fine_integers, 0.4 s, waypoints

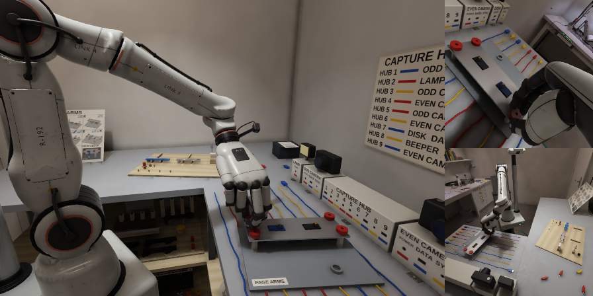R 391 -226 61, 2 -3 -100, -42 -91 1, 13, tips 18 49 175, 34 83 177, 8 84 176, -14 62 80, -31 59 72. Base. Camera -17 -500 380, 71 65 -27, 67 -74 0
39073,-22623,6136,30480,-6691,434,1292,1820,4941,17523,3410,8315,17659,811,8412,17606,-1426,6152,7957,-3106,5913,7196,0,0,0

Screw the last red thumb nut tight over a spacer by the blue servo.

38984,-22703,6055,28838,-12153,319,32,2706,7642,16523,3105,7257,17258,773,7326,17114,-1466,6119,7965,-3036,5896,7253,-12,9,1
